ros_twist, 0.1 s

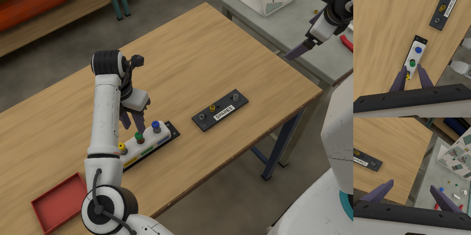R 465 -388 202, 44 -15 -88, 20 -94 27, 128. L 584 168 138, -1 0 -100, -87 -48 1, 36. Base. Camera 126 289 860, 47 -27 -84, -61 -79 -9

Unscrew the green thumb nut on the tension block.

right_twist: {linear: {x: 0.000, y: 0.000, z: 0.000}, angular: {x: 0.00, y: 0.00, z: 0.00}}
right_gripper: {position: 0.128}
left_twist: {linear: {x: 0.000, y: 0.000, z: 0.000}, angular: {x: 0.00, y: 0.00, z: 0.00}}
left_gripper: {position: 0.036}
cmd_vel: {linear: {x: 0.000, y: 0.000}, angular: {z: 0.00}}
